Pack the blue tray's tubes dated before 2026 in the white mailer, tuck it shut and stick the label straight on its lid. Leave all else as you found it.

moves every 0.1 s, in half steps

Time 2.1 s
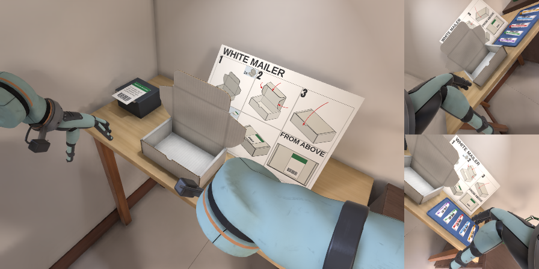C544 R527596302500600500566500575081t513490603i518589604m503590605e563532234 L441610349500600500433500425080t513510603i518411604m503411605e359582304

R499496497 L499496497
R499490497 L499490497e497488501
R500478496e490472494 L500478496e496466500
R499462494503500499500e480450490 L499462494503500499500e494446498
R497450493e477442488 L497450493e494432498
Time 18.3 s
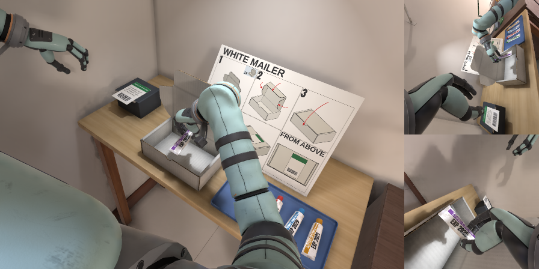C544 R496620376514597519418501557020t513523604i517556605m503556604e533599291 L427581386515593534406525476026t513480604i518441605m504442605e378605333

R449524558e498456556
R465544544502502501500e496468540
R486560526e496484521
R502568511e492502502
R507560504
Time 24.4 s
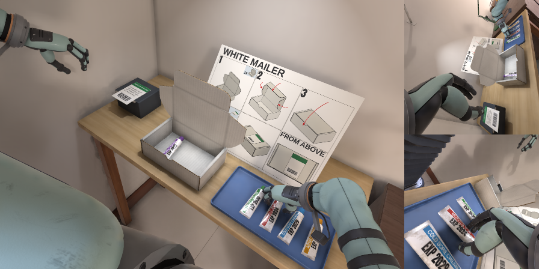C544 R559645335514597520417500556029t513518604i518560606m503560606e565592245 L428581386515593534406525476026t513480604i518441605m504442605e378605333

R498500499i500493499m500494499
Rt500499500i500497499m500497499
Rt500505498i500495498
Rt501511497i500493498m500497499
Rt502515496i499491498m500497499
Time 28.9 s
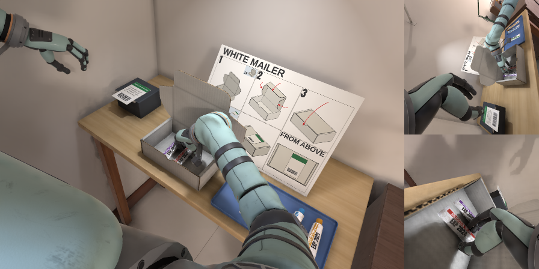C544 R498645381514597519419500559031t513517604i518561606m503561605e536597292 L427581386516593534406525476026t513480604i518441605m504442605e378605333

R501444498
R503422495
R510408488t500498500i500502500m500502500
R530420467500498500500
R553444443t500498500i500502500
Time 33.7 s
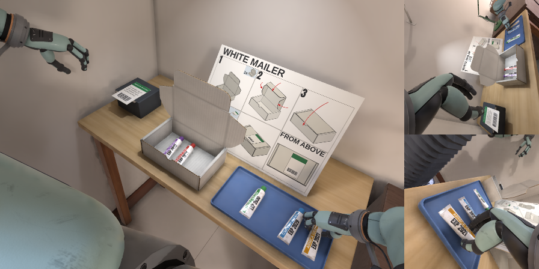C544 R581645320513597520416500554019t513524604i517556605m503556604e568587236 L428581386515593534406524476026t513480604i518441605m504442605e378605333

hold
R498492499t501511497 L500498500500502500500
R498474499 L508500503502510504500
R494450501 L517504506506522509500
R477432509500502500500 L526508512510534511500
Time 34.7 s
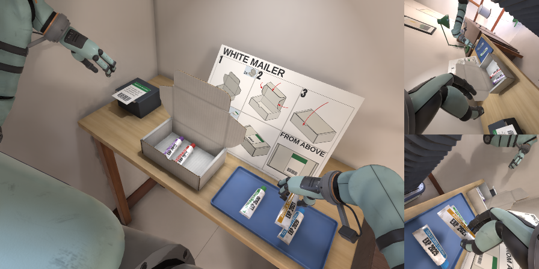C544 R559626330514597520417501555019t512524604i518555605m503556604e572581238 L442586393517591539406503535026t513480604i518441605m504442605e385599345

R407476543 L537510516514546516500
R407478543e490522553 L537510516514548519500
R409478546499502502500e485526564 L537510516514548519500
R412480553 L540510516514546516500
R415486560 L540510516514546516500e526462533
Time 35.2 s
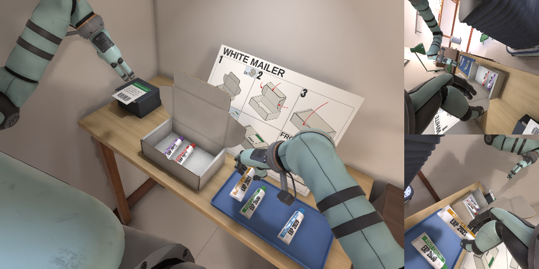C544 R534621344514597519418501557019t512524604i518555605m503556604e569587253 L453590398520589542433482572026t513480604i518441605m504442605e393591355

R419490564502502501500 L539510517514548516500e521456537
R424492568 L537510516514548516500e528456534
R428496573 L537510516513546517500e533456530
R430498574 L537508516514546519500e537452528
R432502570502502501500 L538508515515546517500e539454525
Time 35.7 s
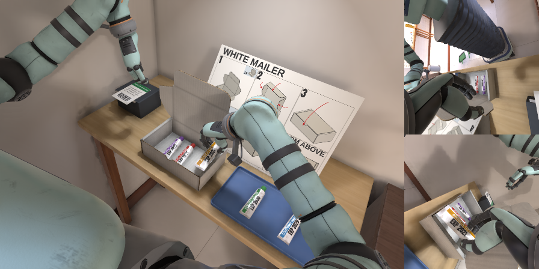C544 R513621365514597519418501558019t512524604i518555605m503556604e558591277 L464594404524587542476463590026t513480604i518441605m504442605e401578364

R444522559 L538508515514546516500e546458520
R460544544 L538510515514546516500e552460514
R483562527 L538508515514546516500e556462509
R500570512 L536506514514544516500e556464505
R505564503 L529506511511534512500e547476501
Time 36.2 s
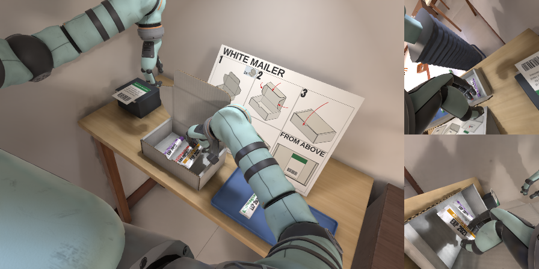C544 R506634374514597519419500558019t512524604i518555605m503556604e547595286 L474597409528587540519454587026t513480604i518441605m504442605e414566368

R504554500 L520502506507522507500
R501542498 L509500501505512503500
R501530498t501509498i500494498m500498499
R499516497t500503500i500498500m500499500
R499504497t500499500i500501500m500501500
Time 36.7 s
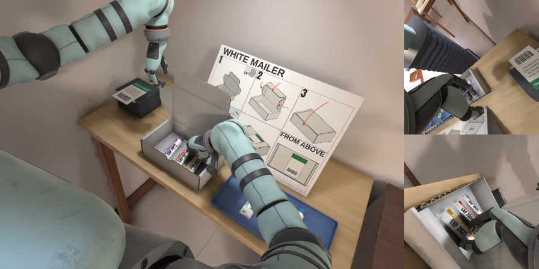C544 R507645374514597519419500558021t512523604i518556605m503556604e544598285 L477598410530587540530451582026t513480604i518441605m504442605e418565367

Rt500499500i500501500m500502500
Rt500499500i500502500m500502500
R499498497t500498500i500502500m500503500
Ri500503500m500502500
Rt500497500
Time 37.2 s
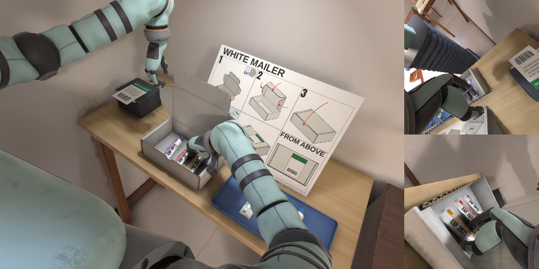C544 R507645374514597519419500558027t512520604i518559605m503559604e543599285 L477598410530586540530451582026t513480604i518441605m504442605e418565367

Ri500502500m500501501
Rm500501501
Rt501499500 L497496498
Rt501499500m500501500
hold
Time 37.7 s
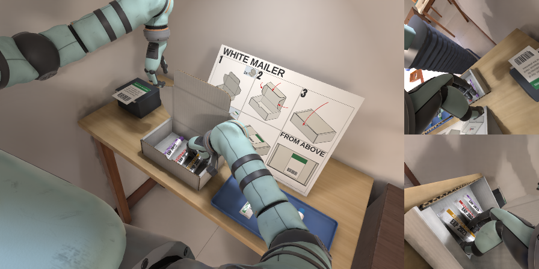C544 R507645374514597519419500558030t513518604i518561605m503561605e543599285 L477598410530586540530451582026t513480604i518441605m504442605e418565367

hold
R498474499499496497500
R498450499499490494500
R499428497498484492500
R499410497499478490500
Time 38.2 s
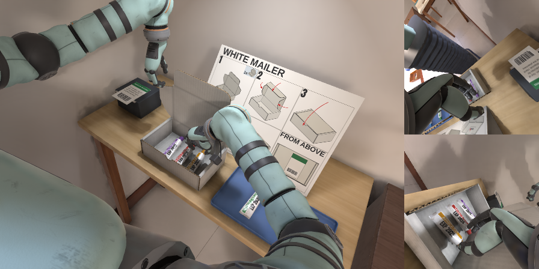C544 R507633374517596520414504551031t513518604i518561605m503561605e547595287 L477598410530586540530451582026t513480604i518441605m504442605e418565367

R502402494498472489500
R504402486497468486500t500502500i500498500m500497500
R510410473496462483500t500503500i500497500m501499500
R515422462496456481500t500501500i500498500m500498500
R518432457494454480500t500503500i500497500e527448513
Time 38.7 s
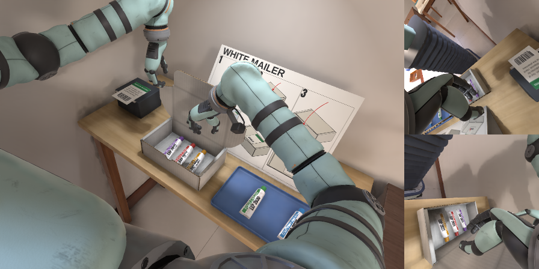C544 R510610368524594526404520517026t513520604i518558605m503559605e557579294 L477598410530586540530451582026t513480604i518441605m504442605e418565368

R521440456494452480500t499500500i499500500m500499500e524450511
R526448467494452480500i500501500e520450513
R532458480494454480500t500499500i500501500
R540468497494454480500
R547478511494454480500
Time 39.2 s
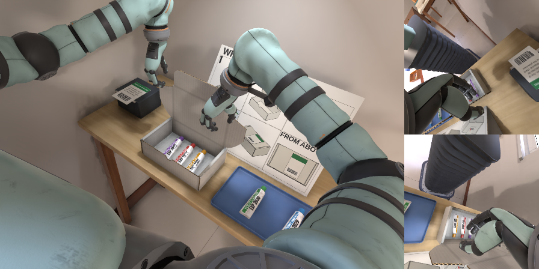C544 R519598363528590534412538473026t513520604i518558605m503559605e562567296 L477598410530586540530451582026t513480604i518441605m504442605e418565367

R554488523494454480500
R556496528496458481500
R544498523498468485500
R530496517499478487500
R514496509500488493500
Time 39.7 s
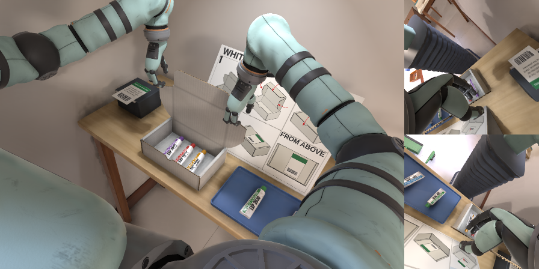C544 R531598370529587540430548447026t513520604i518558605m503559605e560561301 L477598410530586540530451582026t513480604i518441605m504442605e418565367

hold
R499498497
hold
hold
hold
R498512499495500504500 L499512497495500504500
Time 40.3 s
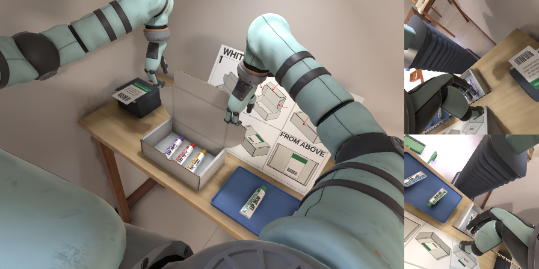C544 R532598370529587541431549446026t513520604i518558605m503559605e560561302 L477598410530586540530451582026t513480604i518441605m504442605e418565367

R498526499491500506500 L500526496490500508500
R500532500489500507500 L500532496490498508500
R500532500490500508500t500502500i500497500m500497500 L499530497490500508500t500498500i500502500m500502500
R498524499491500506500t500504500i500495500m500495500 L499524497491500506500t500495500i500505500m500504500
R499516497492500505500t500504500i500495500m500495500 L499516497494500506500m500504500
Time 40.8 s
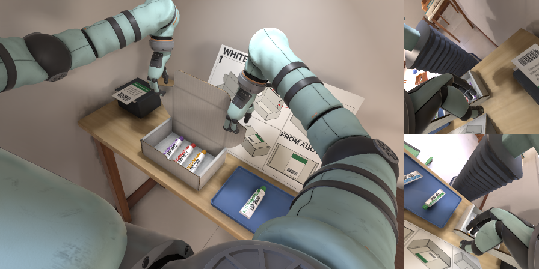C544 R531607370523592532428538442022t513522604i518556605m503556605e557564303 L477607410523592532533462587022t513478604i518443605m504444605e425564366

R499510497t500504500i500494500m500495500 L497508498t500496500i500505500m500504500
R499504497t500503500i500494500m500495500 L498502496500500500500t500496500i500505500m500504500
R498502499t500503500i500494500m500495500 L498500496t500496500i500505500m500504500
Rt500504500i500494500m500495500 L498500496t500496500i500505500m500504500
R499500497t500504500i500494500m500495500 L498500496t500496500i500505500m500504500
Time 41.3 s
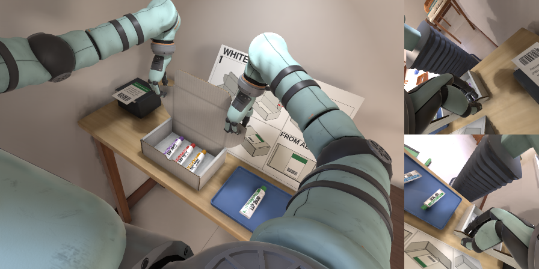C544 R531609370522593530428536441010t513526604i518548606m503549605e556565304 L477609410522593530533464587010t513472604i518450605m504449605e427564365

R499500497t500504500i500494499m500501499 L498500496t500496500i500505500m500504500
R499500497t500504500i500496499 Lt500496500i500506500m500504500
R499502497500502500500t501509497i499493497m500496498 L498500496500498500500t500496499i500503499m500501500
R496500495500510500500t502519492i498487494m500491498 L495500492500488500500t501485493i499509495m500504497
R493498493500524500500t504527486i498482490m501489496 L493498489500476500500t503475487i499515491m500508495
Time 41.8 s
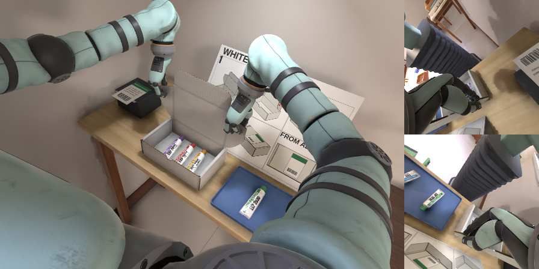C544 R531610370523593529426536444001t513530604i519541605m503547605e556565303 L477610409521593531530464588002t513469604i517457606m504452605e426565365

R488498492503538499500i497484491 L494498484501462498500t504473486i499516490m500509495
R483498489503548499500t504526487m501490495e509514486 L493496481501450498500m501509496
R480496487503552499500i498484492e507514485 L495496478501446498500
R480496490503554499500m499490495 L495496478502446497500i500515492
R481498493503554499500 L498496477502448497500
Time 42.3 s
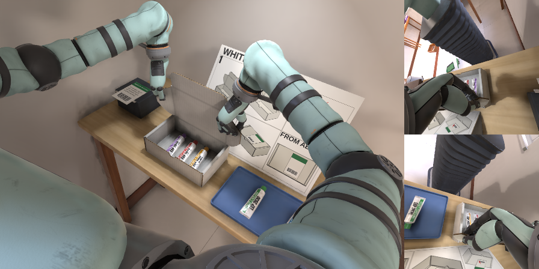C544 R528610367535592518409538483000t512531604i517540604m505546605e559568299 L475610405506592539487462592000t512467603i517458604m504453604e416571365

R480498494503554499500 L501498479499448497500
R481498497503554499500 L504498479499446497500
R479498499503554499500 L506498480501446498500
R481498500504554500500 L506498480501446498500e488520492
R483498501504554500500 L507498481500446496500
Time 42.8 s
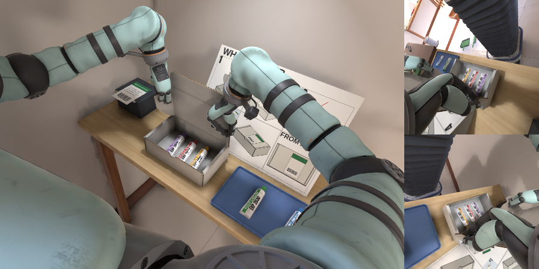C544 R522610366539592501413537532000t511531604i517540605m503545605e561568298 L476610400488592538443463573000t512468603i517458604m504453604e410576364

R483498501503552499500 L509498482500446496500
R483498504503552499500t507527487i499485492 L508498484499446497500
R482498505503554502500 L509498486501448498500
R484498506504554500500e488504511 L512498489501448498500
R489498507503548499500 L511498490499452497500i500514493m499510495
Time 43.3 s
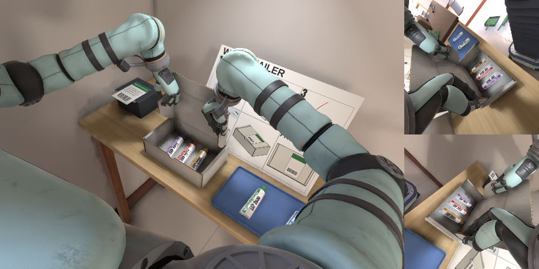C544 R518610368534593485439534572000t511530604i517540605m504546605e559568299 L479610396474593528413466535000t512468603i517458604m505452605e408579363

R491498506501538498500 L508498491501462498500
R493498503501522498500 L503496495502478501500
hold
Lt508475487
Rt508527486i498486492m501489494
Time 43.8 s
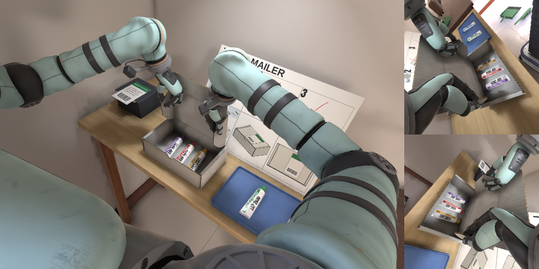C544 R516610369530593480453533582000t511530604i518540605m504546605e558568300 L480610395471593522408467519000t510467603i516457604m502452605e408580362

R500498496 L498496499503498499500
R497498493500502496500 L496498495504498498500
R493502489507502493500m498488493 L493502489508496495500
R488508481515502488500 L488506481516494489500e475534479
R483514475521502482500 L486512474524496484500
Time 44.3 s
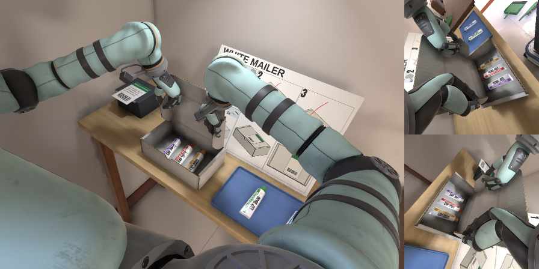C544 R515611367534593486455529584000t513531604i518540604m507545604e559569298 L479612393476593527406471515000t511467603i516457604m502452605e404584360

R479520470527500477500 L480520471532500480500
R478526467533498474500t507527487i498486493m497487493 L477526469534504477500
R480530468535490475500 L476528471535510475500
R483532470532482475500 L478530474534518477500
R488530474528476475500t509527487i499486493m501489494 L480528480532526480500
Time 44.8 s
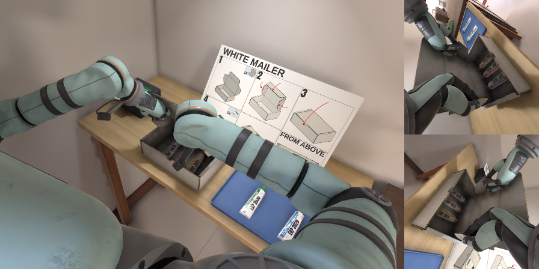C544 R510618360553583518452512587000t511531604i517540604m502545604e560579291 L474618386500583556402489516000t512467603i516457604m502453604e386598346

R494526475525470476500 L479526484531530484500
R498524477518468479500 L481522488526532488500
R497520482512472481500 L485516493520530494500
R499510490506482487500i498485492m499490494 L490508496512516496500
R500502496 L497500498504504498500
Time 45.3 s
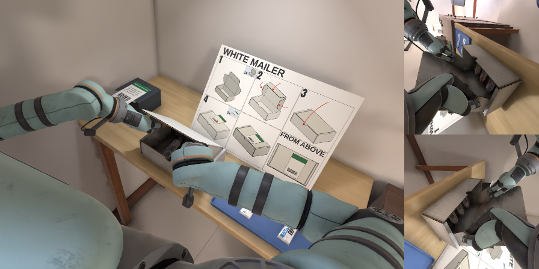C544 R509623356558568544433509574000t514532604i518541605m506543604e563580285 L470624384524569569408492539000t513467603i516457604m502455604e372598340

hold
Lt504475488
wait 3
L501498498
Rm498490493
L501496498
hold
hold
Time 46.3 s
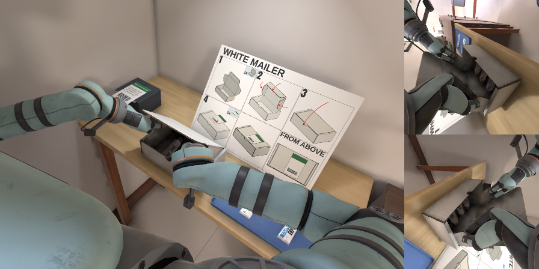C544 R510624356558568544433510574000t514531604i518541605m505543603e563580285 L471624384524569569408492539000t512467603i516457604m502454604e372598340

Rt503514495i499492497m499495498
Rt500499500i500499500m501500500
Ri500501500m500501500
Rt500499500i500502500m500501500
Rt501499500i500505501m500502500
Rt501498500i500503500m501503500
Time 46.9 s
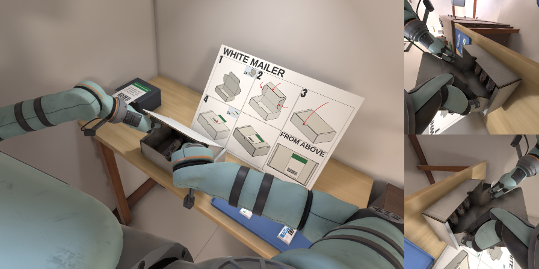C544 R510624356559568544433510574004t514528604i519545606m506545604e563580285 L471624384524569569408492539000t512467603i516457604m502454604e372598340

Rt500494500i500509500m500507501
Rt499496500i500508500m499507501
Rt499498500i499507500m498505501
Rm498503501 Lt503475487
R496494495t500496500i499505499m499506500
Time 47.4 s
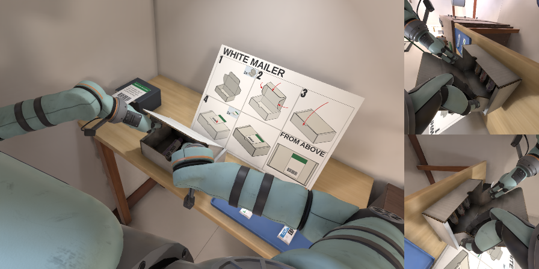C544 R510624356559568544433510574016t513524604i518553606m504553605e563580285 L471624384524569569408492539000t512467603i516457604m502454604e372598340

R492488490t500491500i500510500m499511500
R487478483t500486500i500514500m500514500
R479468477m500511500e498498506
R484472473503502507500i500506500m500506500
R499484471505506518500
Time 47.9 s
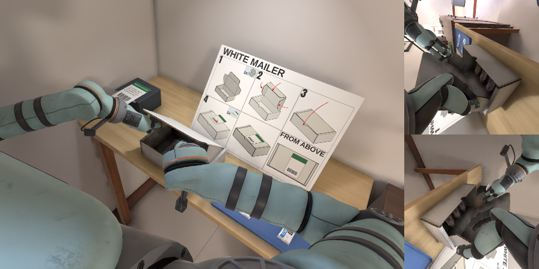C544 R506618351556570544434506575045t513511604i518568605m504568605e563580284 L471624384524569569408492539000t512467603i516457604m502454604e372598340

R515494465507508530500
R524496458512512541500
R528496459515514547500
R534496469514514549500
R536496480514514552500e528482416
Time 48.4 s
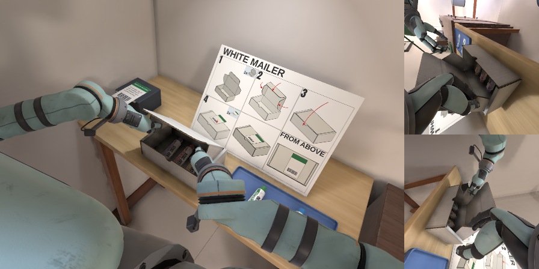C544 R511618342532582547446476580046t513510604i518568605m504569605e572580263 L471624384524569569408492539000t511466603i516457604m502454604e372598340

R538496489514514552500e520484420
R534496498516514550500e507498429
R528498508516514550500
R520500517516514550500
R513500525516514550500
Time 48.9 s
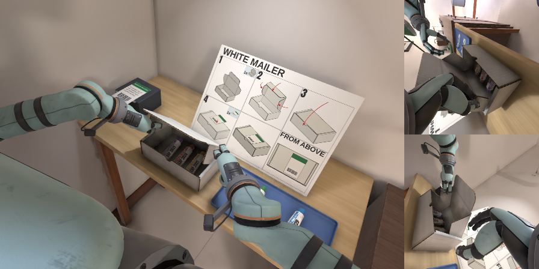C544 R519617344494582557481443580046t513510604i518568605m504569605e573581245 L471624384524569569408492539000t511467603i516457604m502454604e372598340

R508500529516514550500
R506502532516516550500
R506502532514516549500
R504502531515514547500
R504502527514512542500
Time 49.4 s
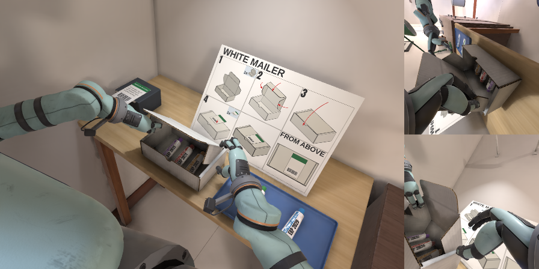C544 R520618353467564569521434572046t513510604i518568605m504569605e557599238 L471624384524569569408492539000t511466603i516457604m502454604e372598340

R504500519508510531500
R501498510506508520500
R500498504
hold
hold
hold
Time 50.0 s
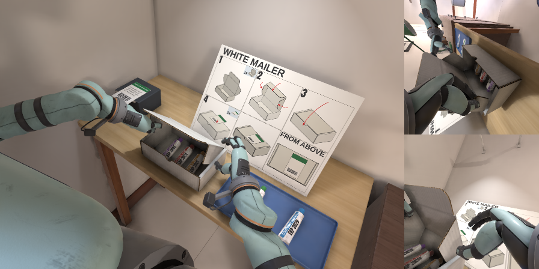C544 R520618356463558573532435568046t513510604i518568605m504569605e548606237 L471624384524569569408492539000t511467603i516457604m502454604e372598340

hold
Re483510496
Re468516494
Re468516494
Re472514496
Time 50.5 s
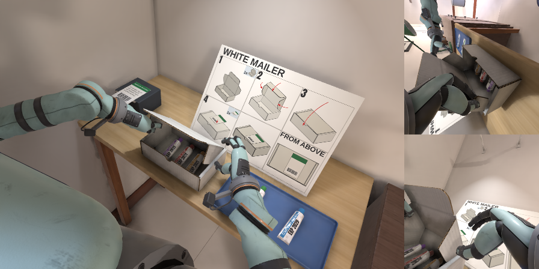C544 R520618356463558573532435568046t513510604i518568605m504569605e543609236 L471624384524569569408492539000t511466603i516457604m502454604e372598340

Re472514496
Re469514497
Re468514498
Re465516499
Re457516501
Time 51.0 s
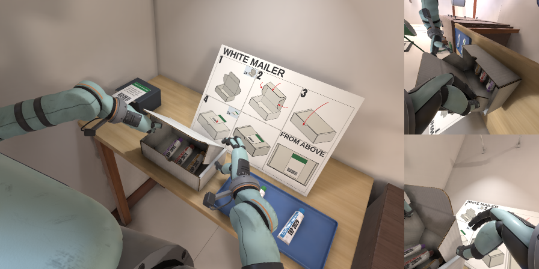C544 R520618356463558573532435568046t513510604i518568605m504569605e534613235 L471624384524569569408492539000t511467603i516457604m502454604e372598340

Re448518503
Re437518505
Re446514506
hold
hold
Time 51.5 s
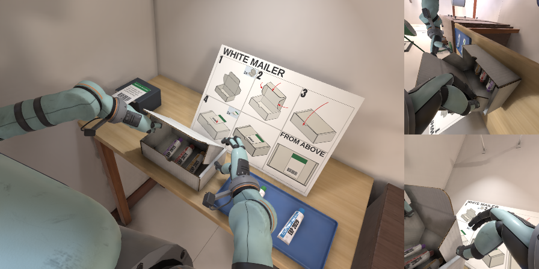C544 R520618356463558573532435568046t513510604i518568605m504569605e522616236 L471624384524569569408492539000t511467603i516457604m502454604e372598340

R492500509500496504500
R484504518498492511500
R479506522496490517500
R476504523495490523500e508500529
R476502523494492532500
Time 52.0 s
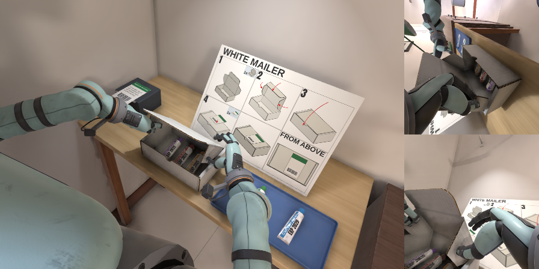C544 R514620361448553568537442573046t512510604i518568605m504569605e525616242 L471624384524569569408492539000t511466603i516457604m502454604e372598340

R481502523493492538500
R487502520490494546500
R491502518486498552500
R495502516484500559500t502500501
R499504513482502562500
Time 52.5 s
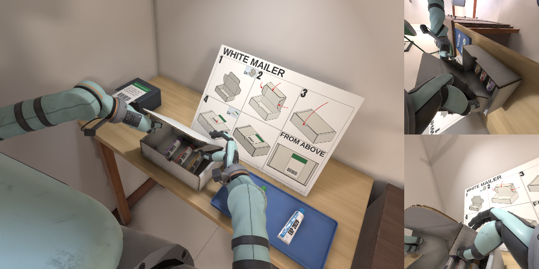C544 R511620366425529560555476580047t511509604i518568605m504569605e526616248 L471624384524569569408492539000t511467603i516457604m502455604e372598340

R504504512481502559500t503501501
R506504509483500556500
R506504506483496549500
R502502504483494539500t503501500e510498514
R502502501485494528500t502503500i500498500m499499500
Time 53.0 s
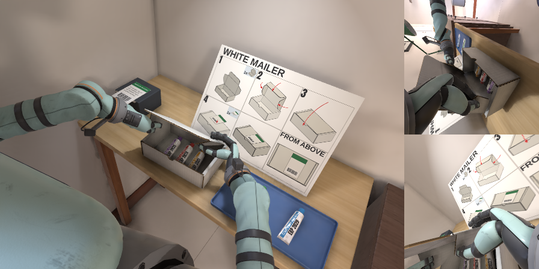C544 R512621369417501555555516582048t512509605i518568605m504569605e527616252 L471624384524569569408492539000t511466603i516457604m502455604e372598340

R502502501488494519500t502507499i500495500m499497500
R500500500492496509500t502512498i500492499m499495499
Rt502510499i500495500
R498502499t501504500i500499500m499497500
Rt501500500i500503500m498498500
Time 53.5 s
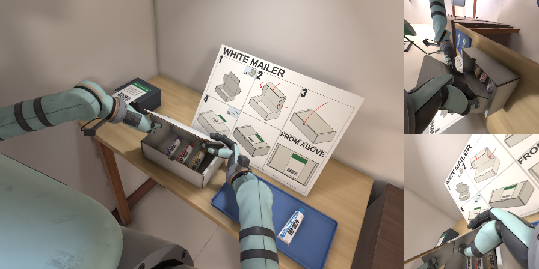C544 R512621369416498554552523582038t512515604i518562605m505568605e529615253 L471624384524569569408492539000t511466603i516457604m502455604e372598340

Rt501497500i500504500m498499500 Le505506496
Rt501497500i500504500 Le518528471
Rt501497500m498500500 Le536548447
Ri500502500 L501496498502500501500e548554436
Rt502498500 Le558554430
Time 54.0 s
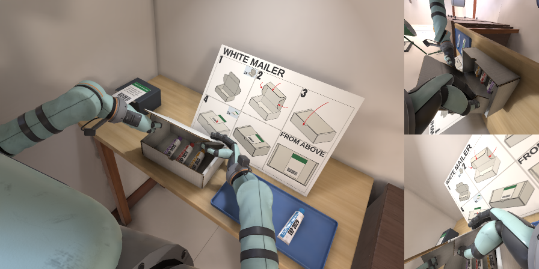C544 R512621369416498554552523582044t511511604i518567605m505569605e529615253 L471624384524569569409492540000t512466603i516457604m502455604e379607331

Le567548429
L500498500e576540430
Rt502498500i500501500 Le567526443
hold
hold
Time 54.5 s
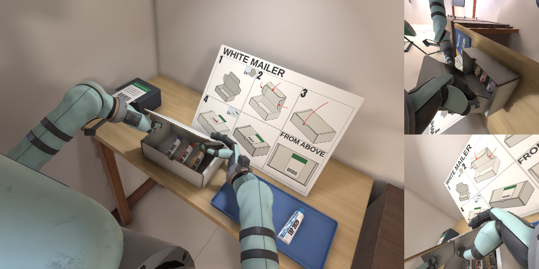C544 R512621369415498553552523583047t511509604i518568605m505569605e529615253 L471624384524569569409492540000t512466603i516457604m502455604e394615316

hold
Lt502483492i501511495m501505497
Lt500496498i500502499m500501499
Lt500501500i500499500m500499500
L499498497t500501500i499499500m500498500
Lt500501500i499498500m500498500
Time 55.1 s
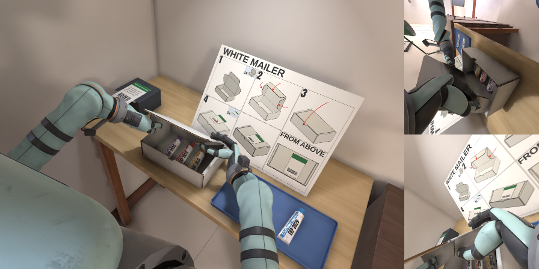C544 R512621369415498553552523582047t511509604i518568605m505569605e529615253 L471624384523568569408492539002t512469604i516455605m502454604e394615316

Lt500502500i499497500m500497500
Lt500505500i499493500m500495501
Lt501506500i501493500m500495501
Lt501504501m501496501
Li502497501
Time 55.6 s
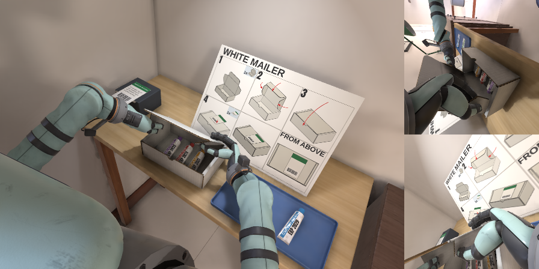C544 R512621369415498553552523582047t511509604i518568605m505569605e529615253 L471624384523568569408492539014t512475604i516448605m502448605e394615316

L497496498
L493490493
L490482486e481498504
L487470475e470496510
L479468473t500495500i500505500m500503501
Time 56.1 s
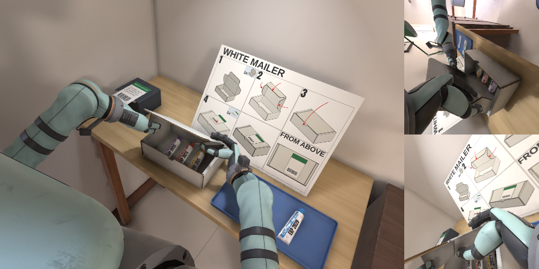C544 R512621369415498553552523582047t511509604i518568605m505569605e529615253 L469620381523568569408491539016t512475605i518446606m503447605e390615316

L463478488494502501500t500494500i500506500m500504501
L452482508491502504500t500494500i500507500m500505500
L451464528485504505500t500494500i500507500m500506500
L462442542480504506500t500495500i500507500m500506500
Rt502501501 L494426546481504507500t500494500m500506500
